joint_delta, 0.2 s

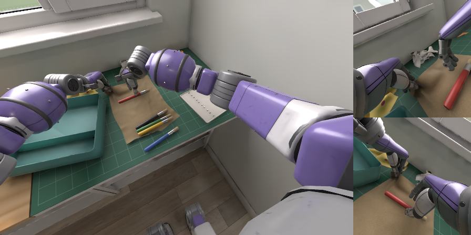R joints 84 18 -64 71 38 -60 39, 647 -24 50, -1 8 -100, 98 21 1, 30, tips 15 24 125, 21 70 126, 4 69 125, -12 70 121. L joints 89 22 -72 51 68 -29 10, 717 87 35, 14 -23 -96, -93 30 -21, 0, tips 20 -42 126, 22 -54 127, 6 -41 122, -13 -47 122. Torso joints 430. Base. Head -23 56. Camera 152 -28 500, 51 -22 -83, -40 -92 0

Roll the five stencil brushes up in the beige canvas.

R487529503568490472526521t500487500i500512500m500513500r500512500 L500500500501500500500500t500460480i497526488m500503498 B500500500
